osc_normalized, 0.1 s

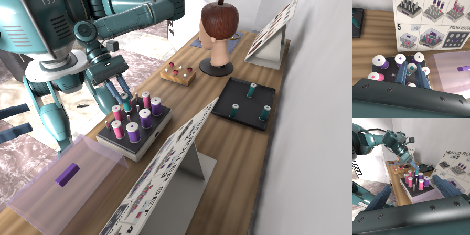R 424 -114 216, -6 99 -9, 97 8 21, 110. L 444 139 175, 66 14 -74, 20 -98 -1, 22. Base. Camera 897 31 550, -57 38 -73, 55 83 0

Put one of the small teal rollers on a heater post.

[0.000, 0.000, 0.000, 0.000, 0.000, 0.000, -1.00, 0.000, 0.000, 0.000, 0.000, 0.000, 0.000, 0.74, 0.000, 0.000, 0.000]
